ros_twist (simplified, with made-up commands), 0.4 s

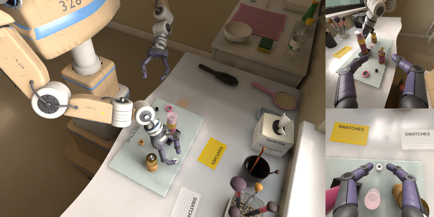R 544 -176 53, 55 0 -83, 0 -100 0, 30, tips 0 -24 146, 0 23 147. L 323 56 171, 31 -89 -34, -94 -33 0, 55, tips 0 37 146, 0 -35 147. Base. Camera 671 -538 839, -28 54 -79, 88 47 1

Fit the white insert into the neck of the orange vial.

right_twist: {linear: {x: 0.001, y: -0.001, z: -0.004}, angular: {x: 0.00, y: 0.00, z: 0.00}}
right_gripper: {position: 0.030}
right_thumb: {thumb_x: 0.000, thumb_y: 0.000, thumb_z: 0.000}
right_index: {index_x: 0.000, index_y: 0.000, index_z: 0.000}
left_twist: {linear: {x: 0.000, y: 0.000, z: 0.000}, angular: {x: 0.00, y: 0.00, z: 0.00}}
left_gripper: {position: 0.056}
left_thumb: {thumb_x: 0.000, thumb_y: 0.000, thumb_z: 0.000}
left_index: {index_x: 0.000, index_y: 0.000, index_z: 0.000}
cmd_vel: {linear: {x: 0.000, y: 0.000}, angular: {z: 0.000}}
